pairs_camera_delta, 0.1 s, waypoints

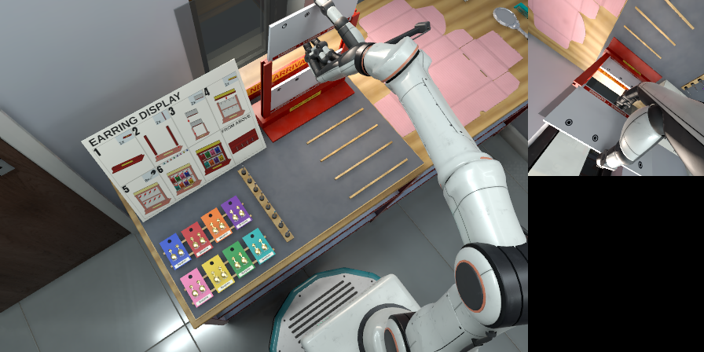R 125 -359 932, -56 -77 31, -2 39 92, 116, tips 21 -1 177, 34 136 179, 9 136 178, -14 61 80, -31 60 72. Base. Camera 1096, 0 -36 -93

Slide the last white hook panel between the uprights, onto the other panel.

position x=+0 y=+11 z=+28 rotation rx=+0.2 ry=+0.2 rz=-0.1 grip=-14 thumb thumb_x=+1 thumb_y=+31 thumb_z=+1 index index_x=-1 index_y=-16 index_z=+2 middle middle_x=+0 middle_y=-17 middle_z=+0 ring ring_x=+0 ring_y=+0 ring_z=+0 little little_x=+1 little_y=-1 little_z=+0 | base forward=+0 left=+0 turn_left=+0.0
